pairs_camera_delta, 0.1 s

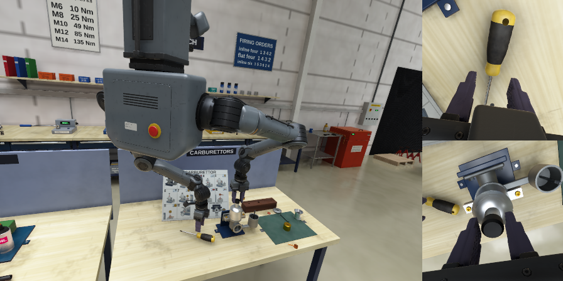R 149 338 1099, -9 96 27, 98 3 22, 36. L -64 484 1093, -8 96 28, -29 24 -92, 46. Base. Camera 841, 9 -96 -27

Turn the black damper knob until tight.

R: rotation rx=+2.5 ry=-27.8 rz=-7.9 | L: position x=+0 y=+0 z=+0 | base forward=+0 left=+0 turn_left=+0.0
